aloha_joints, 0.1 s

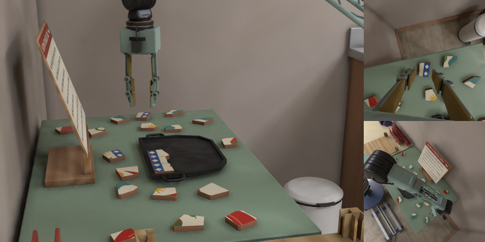R joints 7 55 72 0 54 -126, 985 -113 68, 0 0 -100, -87 -50 0, 56. Torso joints 83. Base. Camera -219 1145 539, 61 -74 -30, -77 -63 -1
[0.117, 0.955, 1.252, -0.002, 0.934, -2.207, 0.32, 0.083, 0.000, 0.000, 0.000]

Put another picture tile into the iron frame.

[0.115, 0.970, 1.259, -0.002, 0.912, -2.204, 0.32, 0.083, 0.000, 0.000, 0.000]
